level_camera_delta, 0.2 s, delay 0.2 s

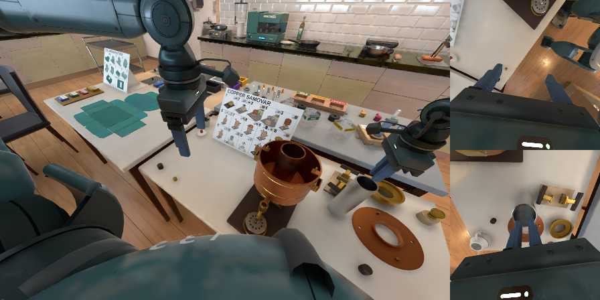R 451 366 264, 0 100 0, 41 0 91, 14. L -74 224 272, 0 100 0, -23 0 -97, 90. Base. Head 22 45. Camera 604, 0 70 71, 100 0 0

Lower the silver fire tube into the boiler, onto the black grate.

R499509500 L500501500
